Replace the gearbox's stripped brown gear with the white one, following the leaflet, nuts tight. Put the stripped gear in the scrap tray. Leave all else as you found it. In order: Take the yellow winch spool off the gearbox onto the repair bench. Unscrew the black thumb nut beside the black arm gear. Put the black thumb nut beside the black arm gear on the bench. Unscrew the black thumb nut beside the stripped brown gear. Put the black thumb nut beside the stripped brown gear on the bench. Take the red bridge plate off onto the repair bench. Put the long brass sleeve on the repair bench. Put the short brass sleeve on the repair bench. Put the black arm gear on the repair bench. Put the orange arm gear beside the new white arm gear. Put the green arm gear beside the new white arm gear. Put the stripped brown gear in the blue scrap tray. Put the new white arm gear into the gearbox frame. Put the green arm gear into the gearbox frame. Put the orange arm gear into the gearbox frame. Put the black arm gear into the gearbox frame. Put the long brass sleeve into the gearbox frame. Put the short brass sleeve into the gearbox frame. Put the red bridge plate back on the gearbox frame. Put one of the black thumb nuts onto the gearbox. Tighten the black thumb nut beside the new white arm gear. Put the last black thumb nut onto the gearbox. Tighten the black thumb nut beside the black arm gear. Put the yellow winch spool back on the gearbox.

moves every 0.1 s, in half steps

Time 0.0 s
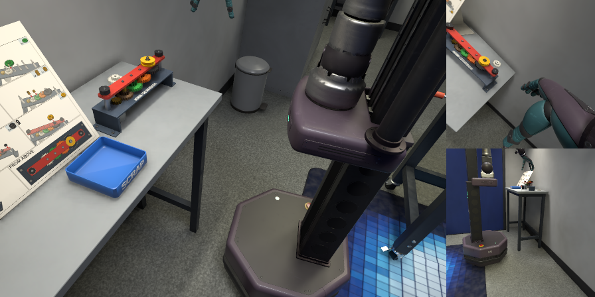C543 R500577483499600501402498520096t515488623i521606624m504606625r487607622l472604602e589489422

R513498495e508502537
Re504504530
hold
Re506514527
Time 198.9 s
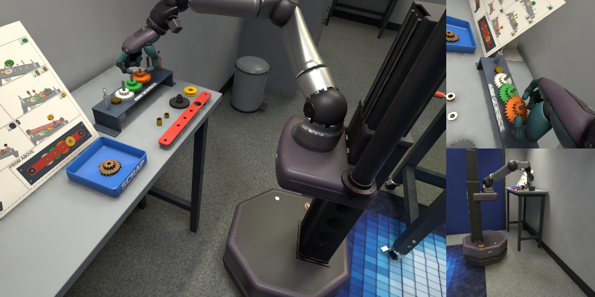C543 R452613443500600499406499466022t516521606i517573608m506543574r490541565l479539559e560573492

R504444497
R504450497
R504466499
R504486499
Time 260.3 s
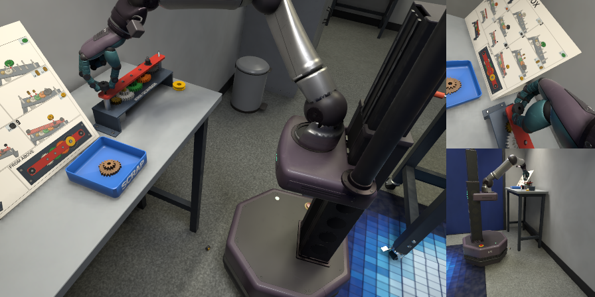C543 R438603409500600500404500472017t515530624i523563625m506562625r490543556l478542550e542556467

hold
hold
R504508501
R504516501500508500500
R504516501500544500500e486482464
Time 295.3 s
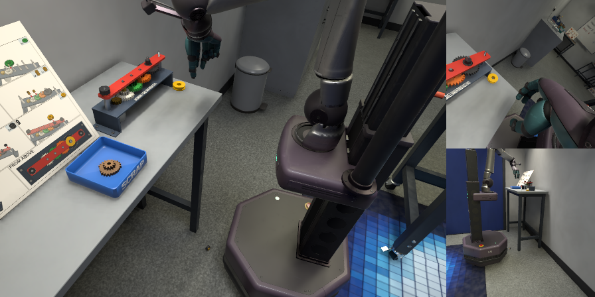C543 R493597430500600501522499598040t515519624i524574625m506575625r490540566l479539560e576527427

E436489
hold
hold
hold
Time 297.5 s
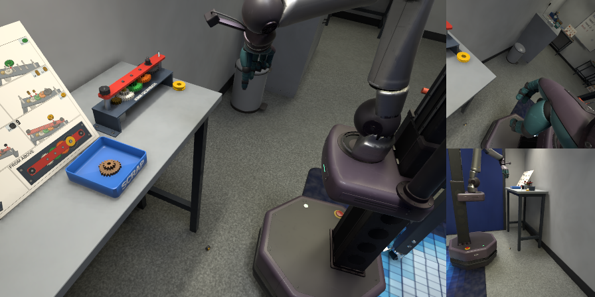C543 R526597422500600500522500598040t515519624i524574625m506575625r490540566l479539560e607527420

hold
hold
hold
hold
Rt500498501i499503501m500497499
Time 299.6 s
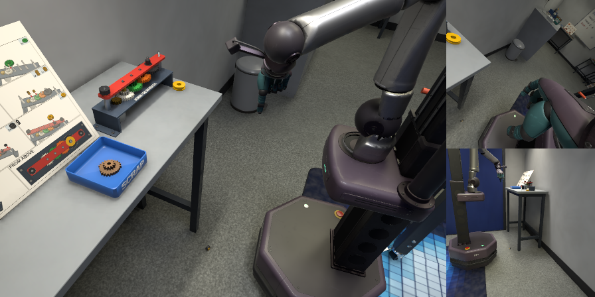C543 R540611415500600501523499597044t515507624i515588625m506544574r490540566l479539560e614526415

R523638491500520500500t500512500i500487500
R512642498500518500500t500504500i500495500e376532561
R508642498498518500500t500502500i500495500
R506640499498518500500t500501500i500497500
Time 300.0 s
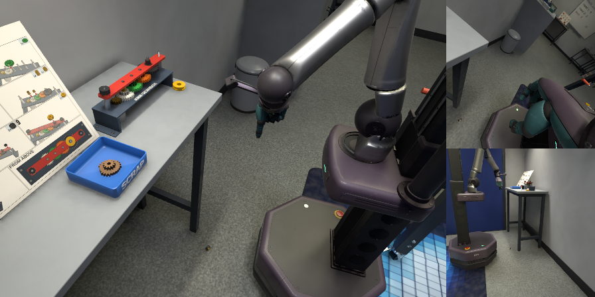C543 R542634415500600501533499594029t515517624i515578625m506544574r490540566l479539560e598530423

R504632499498516500500t500498500i500499500
R504616499500514500500t501505499i501494499m500500499r500501499l500500499e388558532
R504580499t501500500i500499500m499500500r500501500l500499500
Rt500507499i500494499m500500499r500500499l500500499
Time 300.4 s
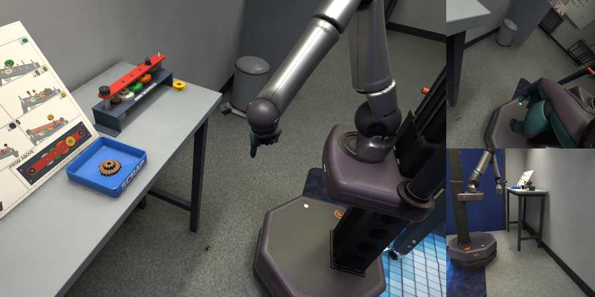C543 R542653415500600500541500591024t515519624i516573625m506544574r490540565l479539559e580538427

Rt500499500i500502500m500500501r500500501l500500501
Rt500500501i500501500
Rt500498501m500500501
hold
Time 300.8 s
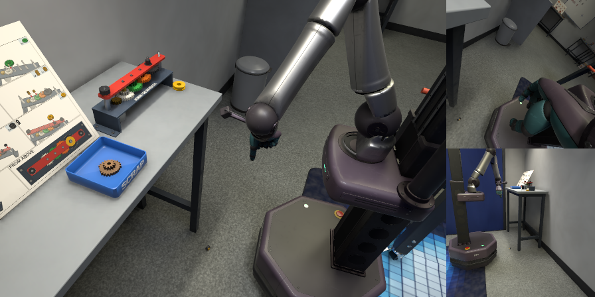C543 R543655415500600500542500591024t515519625i516574625m506544575r490540566l479539560e579539428

hold
hold
R499502496
R497502495
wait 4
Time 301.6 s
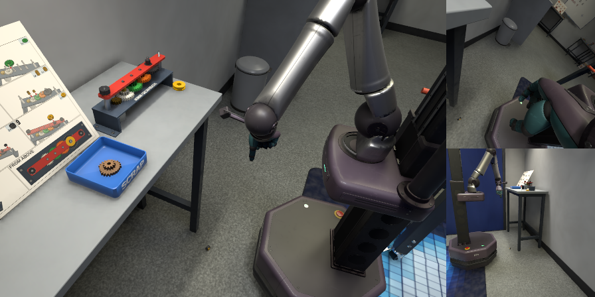C543 R542655415500600500542500591024t515519625i516574625m506544575r490540566l479539560e578539428

R502504498
R502512498e493516506
R502522498e493528506
R502534498e493540508
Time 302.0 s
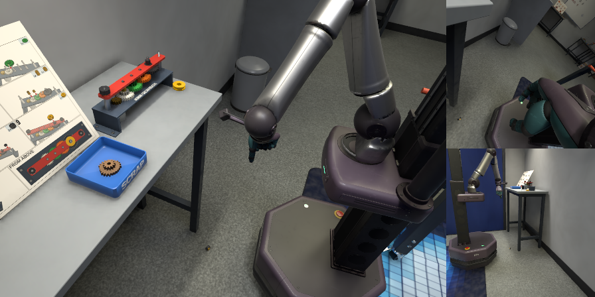C543 R542657415500600500541500591024t515519625i516574625m506544575r490540566l479539560e578541427

R502544498e493550508
R502554498e491558506
R502562498e487564505
R502566498e485564505
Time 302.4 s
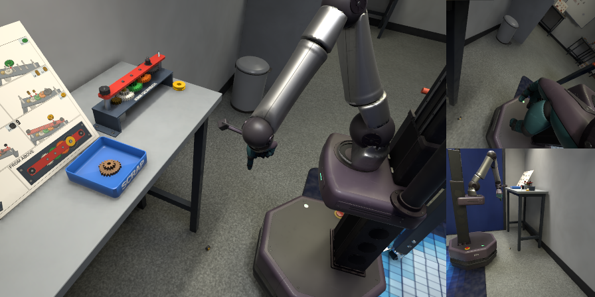C543 R542666415500600500542500591024t515519625i516574625m506544575r490540566l479539560e578549428

R502564498e485564505
R502558500e491560506
R502554498e493558506
R502554498e493558506
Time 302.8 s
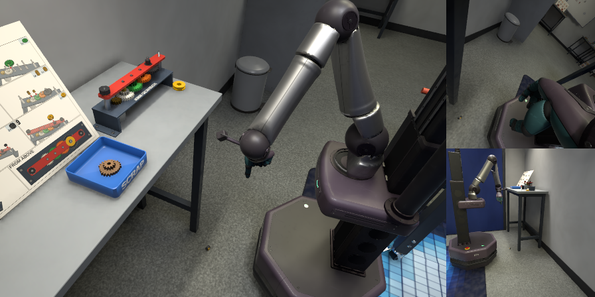C543 R542676415500600500542500591024t515519625i516574625m506544575r490540566l479539560e577558428

R502552498e493558506
R502552498e495558505
R502554500e495558505
R502554498e495558505
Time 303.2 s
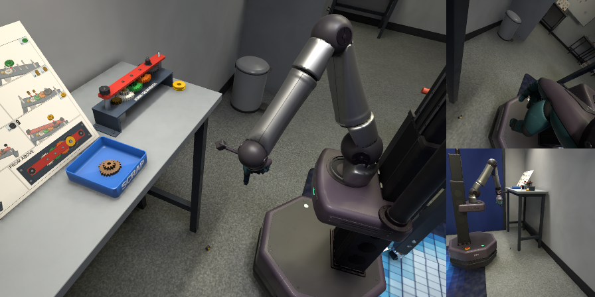C543 R542684415500600500542500591024t515519625i516574625m506544575r490540566l479539560e577567428

R500556498e491560506
R500556498e493560506
R502558498e493562506
R502556500e495560505
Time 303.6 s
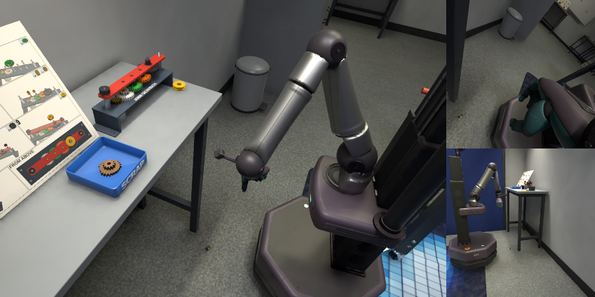C543 R542694415500600500542500591024t515519625i516574625m506544575r490540566l479539560e577576428

R502556498e493560506
R502552498e495558505
R502554498e493558506
R502552500e495556505
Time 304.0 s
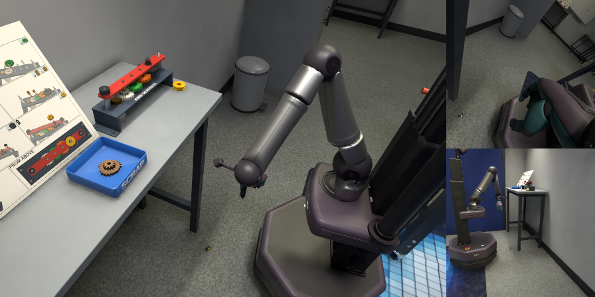C543 R542702415500600500542500591024t515519625i516574625m506544575r490540566l479539560e577585428

R500552500e495556505
R500552500e495558505
R500554498e495558505
R502554498e495560505
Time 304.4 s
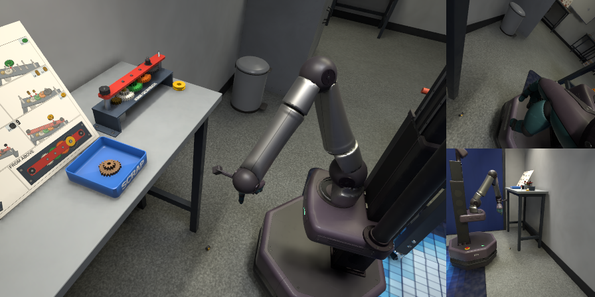C543 R542711415500600500542500591024t515519625i516574625m506544575r490540566l479539560e577593428

R502558498e493560504
R502556498e495560503
R502554498e495560505
R502550498e499556504
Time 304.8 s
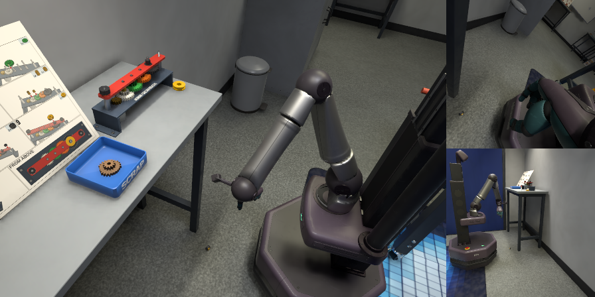C543 R542720415500600500542500591024t515519625i516574625m506544575r490540566l479539560e577602428

R502542500e503552505
R500532500e503540504
R500520500e499526504
hold
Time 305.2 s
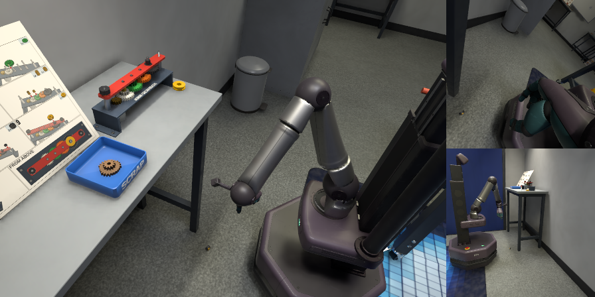C543 R542725415500600500542500591024t515519625i516574625m506544575r490540566l479539560e578609428

hold
R502504498
hold
hold
R493532504
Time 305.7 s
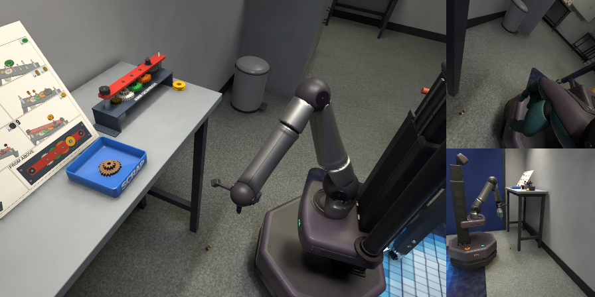C543 R542725415500600500542500591024t515519625i516574625m506544575r490540566l479539560e578609428

R484562510
R473596516e416566518
R469614519e404582520
R465626520e401594516
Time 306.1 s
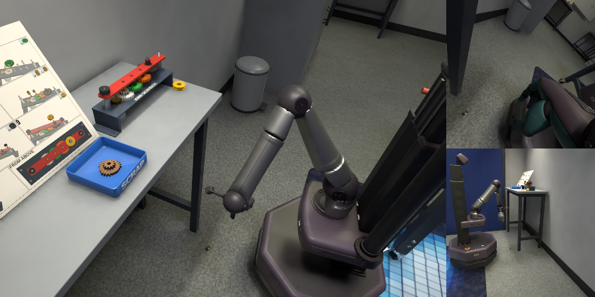C543 R538740417500600500542500591024t515519625i516574625m506544575r490540566l479539560e567617429

R464630522
R464632522e413598494
R464632522e420596480
R466632521e426596470
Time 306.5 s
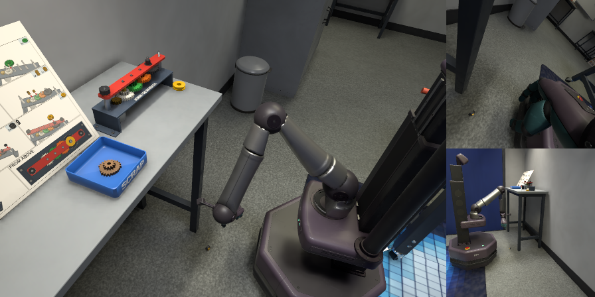C543 R531762421500600500542500591024t515519625i516574625m506544575r490540566l479539560e553633429

R468632521e433600471
R468632521500504502500e437608472
R470632521500510500500e443616481
R471632518500518500500e450622484
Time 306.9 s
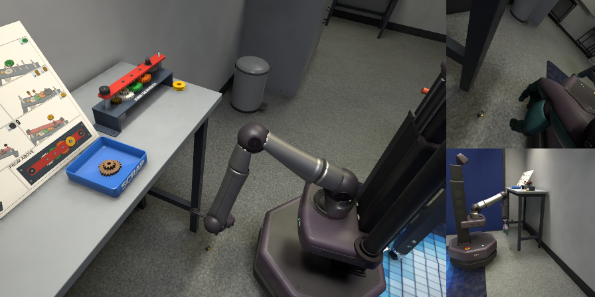C543 R526784425501600500545500589024t515519625i516574625m506544575r490540566l479539560e542649424

R473634518500522500500e458630494
R475634516500526502500e467634501
R475636516500528502500e477640509
R477634515500528502500e486644513
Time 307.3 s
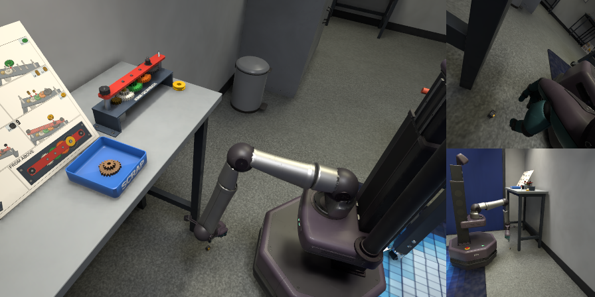C543 R521806427501600500558500582024t515519625i516574625m506544575r490540566l479539560e536671423

R479630515500528502500
R484610512500524502500
R488588509500520500500
R493554506
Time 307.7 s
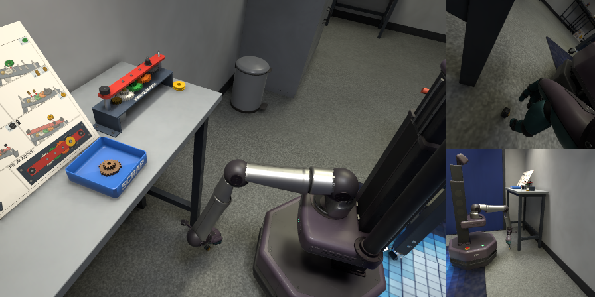C543 R518824429501600500568499573024t515519625i516574625m506544575r490540566l479539560e535691423

hold
R500510500500502502500
R500502500
hold
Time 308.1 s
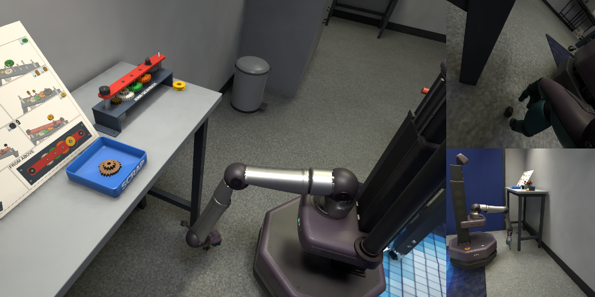C543 R518826429500600500569500572024t515519625i516574625m506544575r490540566l479539560e536695423

hold
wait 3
R498500500
hold
hold
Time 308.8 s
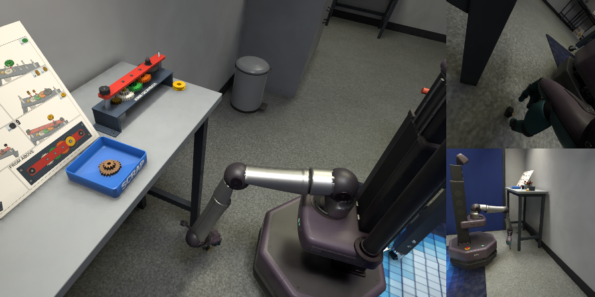C543 R518826430500600500569500572024t515519625i516574625m506544575r490540566l479539560e536695423

R502502500
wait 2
R502520502
R503538504
R503546504
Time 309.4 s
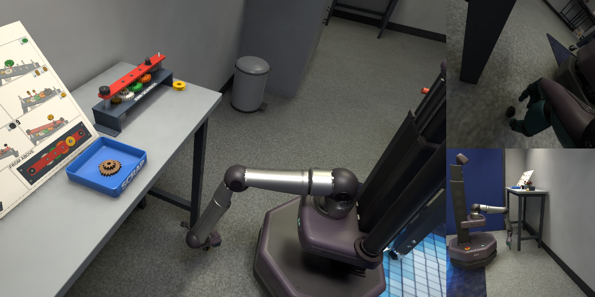C543 R518829430500600500569500572024t515519625i516574625m506544575r490540566l479539560e536697423

R502542502e511554502
R500536500
R500532500
R500522500
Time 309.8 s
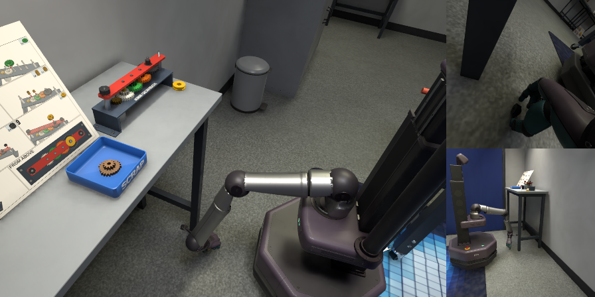C543 R518835430500600500569500572024t515519625i516574625m506544575r490540566l479539560e537704423

hold
hold
hold
Rt500507500i500497501
hold
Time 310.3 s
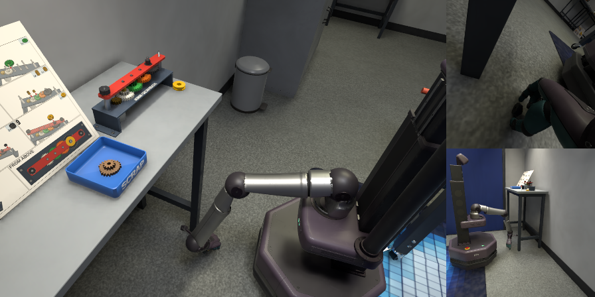C543 R518836430500600500569500572021t515522625i516573626m506544575r490540566l479539560e538706422

Ri500496500
Rt500506500i500494500
Rt500505500i500494500
Rt500505500
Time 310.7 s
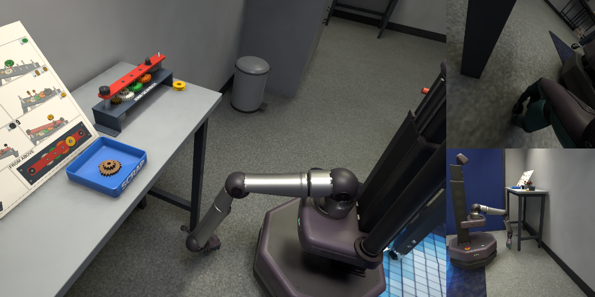C543 R518836430500600500569500572011t515529625i516567626m506544575r490540566l479539560e538706422

Rt500505500i500494500
Rt500501499i500498499
Rt500505498i500494498m500500499r500500499l500500499
Rt501510497i501490497m500500497r500500497l500500497
R502498500t501513497i501488497
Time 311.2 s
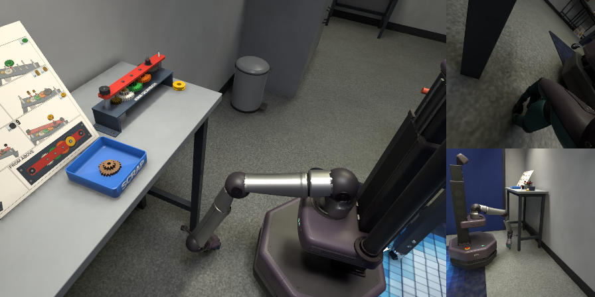C543 R518836430500600500569500572009t515530624i515565625m506544574r491540565l479539559e538706422

R502488500t501512497m500500497r500500497l501500497
R500474500m500500497r499500497l501501497
R500454500m500500497
R500440500m500500497r500500497l500500498
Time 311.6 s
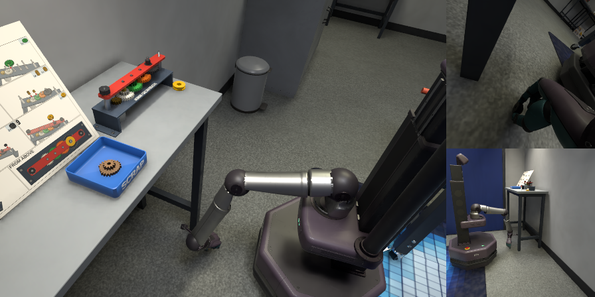C543 R518833430500600500569500572008t515531624i515564625m506544570r490540561l479540555e537702423

R500432500m500500497r500501497l500500498
R500436500
R502456500m500500497r500501497l500501498e499464516
Re500490512
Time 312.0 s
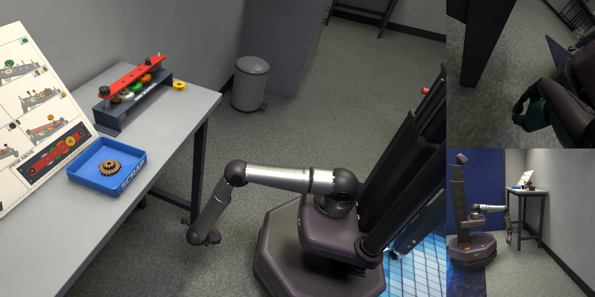C543 R518822430500600500569500572008t515531624i515564625m507544567r490541558l479540553e535691424

Rm500500497r500501498l500501498
hold
hold
Rt500511497m500501499r499501499l500501499
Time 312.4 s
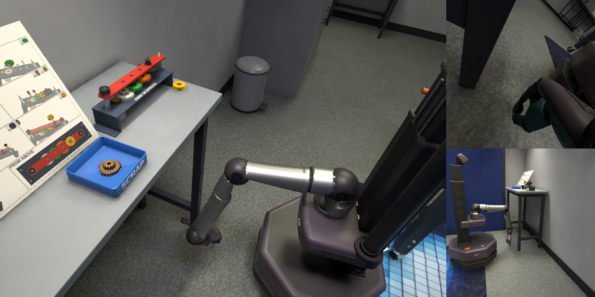C543 R518821430500600500569500572008t515531624i515564625m507544564r490542556l478541551e536690425

Re497498474
Re492494444
Re492490422
R500500500500500500500e495494417
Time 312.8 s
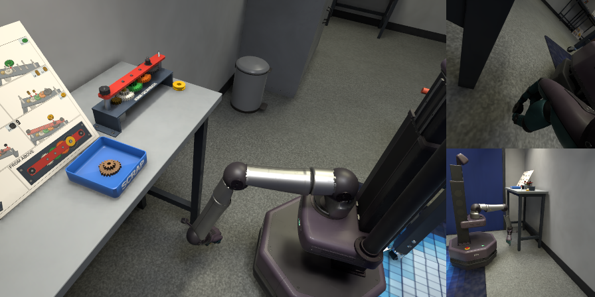C543 R518821430500600500569500572009t514531624i515564625m507545563r490543556l478542551e535689418

Re497502419
Re502504422
Re504514422
Re508518421
